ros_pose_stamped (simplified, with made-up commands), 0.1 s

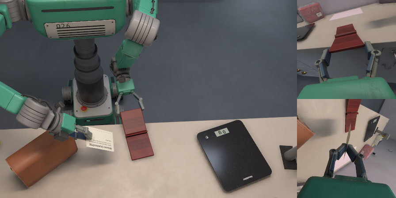R 625 0 1076, 8 68 -73, 9 72 68, 1. L 455 174 926, 97 9 -24, 10 -100 -1, 89. Base. Camera 1109 59 2060, -52 15 -84, 16 98 8
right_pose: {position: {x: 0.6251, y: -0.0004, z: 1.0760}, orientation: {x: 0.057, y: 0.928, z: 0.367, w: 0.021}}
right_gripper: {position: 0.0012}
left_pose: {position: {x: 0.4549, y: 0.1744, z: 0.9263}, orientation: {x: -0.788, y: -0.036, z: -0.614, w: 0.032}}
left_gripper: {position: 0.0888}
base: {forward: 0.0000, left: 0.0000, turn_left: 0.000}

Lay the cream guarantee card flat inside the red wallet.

right_pose: {position: {x: 0.6247, y: 0.0054, z: 1.0742}, orientation: {x: 0.057, y: 0.928, z: 0.367, w: 0.021}}
right_gripper: {position: 0.0002}
left_pose: {position: {x: 0.4548, y: 0.1744, z: 0.9263}, orientation: {x: -0.788, y: -0.036, z: -0.614, w: 0.032}}
left_gripper: {position: 0.0860}
